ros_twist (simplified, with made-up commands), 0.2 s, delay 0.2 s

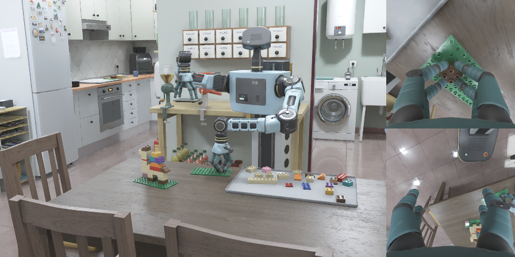R 292 -319 334, 0 0 -100, 0 100 0, 112, tips 19 -66 131, 19 66 131, -19 66 131, -19 -66 131. L 460 65 24, -1 -1 -100, 95 -30 0, 8, tips 19 13 128, 19 -11 128, -19 -12 128, -19 14 128. Camera 1879 1183 609, -72 -66 -21, -67 74 -2

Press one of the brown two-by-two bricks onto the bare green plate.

right_twist: {linear: {x: -0.002, y: 0.001, z: 0.001}, angular: {x: 0.00, y: 0.00, z: 0.00}}
right_gripper: {position: 0.112}
right_thumb: {thumb_x: 0.000, thumb_y: 0.000, thumb_z: 0.000}
right_index: {index_x: 0.000, index_y: 0.000, index_z: 0.000}
right_middle: {middle_x: 0.000, middle_y: 0.000, middle_z: 0.000}
right_ring: {ring_x: 0.000, ring_y: 0.000, ring_z: 0.000}
left_twist: {linear: {x: 0.000, y: 0.000, z: 0.000}, angular: {x: 0.00, y: 0.00, z: 0.00}}
left_gripper: {position: 0.031}
left_thumb: {thumb_x: 0.000, thumb_y: -0.005, thumb_z: -0.007}
left_index: {index_x: 0.000, index_y: 0.008, index_z: -0.007}
left_middle: {middle_x: 0.000, middle_y: 0.020, middle_z: -0.003}
left_ring: {ring_x: 0.000, ring_y: -0.014, ring_z: -0.004}
